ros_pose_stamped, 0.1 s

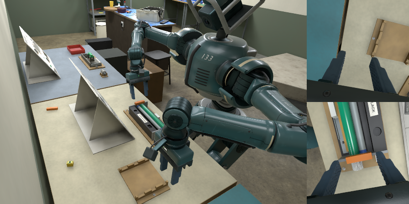R 308 -184 106, -5 23 -97, 98 18 0, 63. L 400 358 167, 0 -1 -100, 18 -98 1, 44. Base. Camera 614 715 657, -33 -78 -53, -93 36 5
right_pose: {position: {x: 0.3077, y: -0.1839, z: 0.1064}, orientation: {x: -0.636, y: -0.763, z: -0.076, w: 0.093}}
right_gripper: {position: 0.0634}
left_pose: {position: {x: 0.3997, y: 0.3580, z: 0.1672}, orientation: {x: 0.996, y: 0.090, z: 0.001, w: 0.003}}
left_gripper: {position: 0.0439}
base: {forward: 0.0000, left: 0.0000, turn_left: 0.000}

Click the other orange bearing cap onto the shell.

right_pose: {position: {x: 0.3077, y: -0.1839, z: 0.1065}, orientation: {x: -0.636, y: -0.763, z: -0.076, w: 0.092}}
left_pose: {position: {x: 0.4000, y: 0.3581, z: 0.1676}, orientation: {x: 0.996, y: 0.090, z: 0.002, w: 0.003}}
base: {forward: 0.0000, left: -0.0024, turn_left: 0.004}
